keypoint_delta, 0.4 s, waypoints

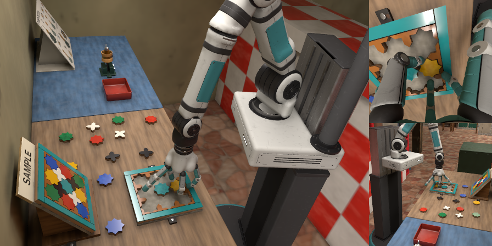R 62 778 731, 0 100 0, 68 0 -73, 52, tips 0 -34 147, 113 -37 129, 20 27 146, -20 27 147, -113 -36 129. Base. Camera 814, 6 58 81, 99 -10 0

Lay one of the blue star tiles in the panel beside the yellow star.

R492474492498501505503501497t500499500i499501501m500501500r499501500l500500500 B500500500
